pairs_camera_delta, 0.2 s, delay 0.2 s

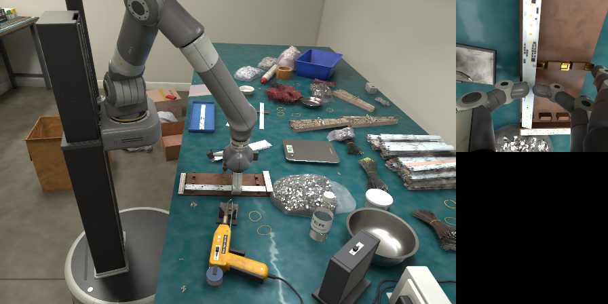R 23 120 1111, -7 81 58, -3 -59 81, 4, tips 0 -16 158, 30 104 172, 0 11 159, -30 100 173. Base. Camera 727, 5 -84 -54

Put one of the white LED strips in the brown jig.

position x=+4 y=+3 z=+1 rotation rx=-0.3 ry=+0.1 rz=-0.3 grip=-4 thumb thumb_x=+0 thumb_y=+2 thumb_z=-1 index index_x=+0 index_y=-3 index_z=+2 middle middle_x=+0 middle_y=-3 middle_z=-2 ring ring_x=+0 ring_y=+0 ring_z=+0 | base forward=+0 left=+0 turn_left=+0.0
